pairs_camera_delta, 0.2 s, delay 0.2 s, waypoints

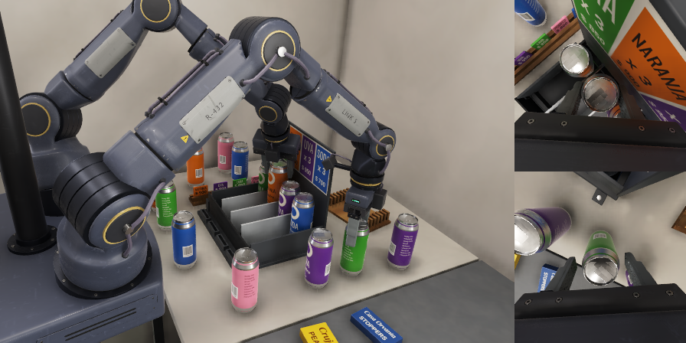R 224 134 944, -4 89 45, 50 -37 79, 73. L 57 -2 1112, 9 67 73, 94 18 -28, 52. Base. Camera 1467, 4 -89 -45

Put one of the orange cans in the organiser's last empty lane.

R: position x=+0 y=+0 z=+0 rotation rx=+0.2 ry=+0.3 rz=+0.0 | L: position x=+0 y=+26 z=+13 rotation rx=+0.0 ry=-0.2 rz=-0.2 grip=-6 | base forward=+0 left=+0 turn_left=+0.0
